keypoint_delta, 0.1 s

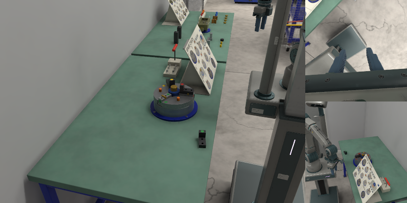R 565 517 1485, 0 100 0, 76 0 64, 44. Base. Camera 1679, -2 55 84, 100 4 0

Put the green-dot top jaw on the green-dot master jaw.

R500501501501499501501499501 B506500520
